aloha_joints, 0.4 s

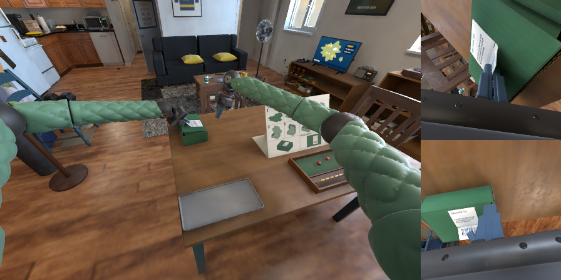R joints 78 26 -75 76 -85 87 -66, 911 -43 169, -13 32 -94, -92 -39 0, 0. L joints 90 43 -106 95 69 -31 -88, 935 141 113, 55 -44 -71, -26 72 -64, 0. Torso joints 624. Base. Head 0 40. Camera 151 1 642, 76 0 -65, 0 -100 0
[1.564, 0.757, -1.851, 1.664, 1.201, -0.541, -1.529, 0.00, 1.362, 0.460, -1.315, 1.319, -1.478, 1.520, -1.147, 0.00, 0.624, 0.000, 0.000, 0.000, -0.002, 0.700]

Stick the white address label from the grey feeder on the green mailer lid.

[1.546, 0.766, -1.853, 1.664, 1.184, -0.529, -1.529, 0.00, 1.360, 0.273, -1.303, 1.048, -1.466, 1.472, -1.186, 0.00, 0.625, 0.000, 0.000, 0.000, -0.003, 0.700]
